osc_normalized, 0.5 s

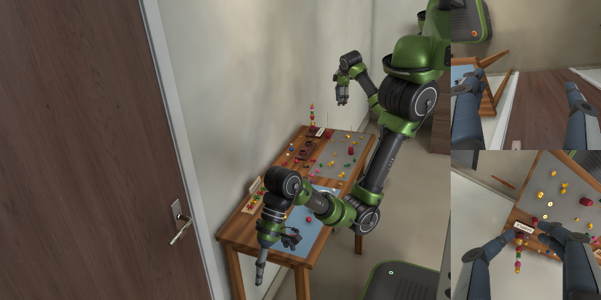R 510 -448 983, 10 8 -99, -59 81 1, 37, tips 0 -28 145, 12 27 147, -12 27 147. L 303 660 1036, 0 0 -100, 13 99 0, 126, tips 0 75 145, 12 -74 147, -12 -74 147. Base. Camera -116 1336 1880, 52 -68 -51, -83 -53 -15

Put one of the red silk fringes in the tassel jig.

[-0.007, 0.170, -0.503, 0.200, -0.271, 0.007, 0.40, 0.000, 0.000, 0.000, 0.000, 0.000, 0.000, 0.000, 0.000, 0.000, 0.000, 0.000, 0.000, 0.000, 0.000, 0.000, -1.00, 0.000, 0.000, 0.000, 0.000, 0.000, 0.000, 0.000, 0.000, 0.000, 0.000, 0.000, 0.000]
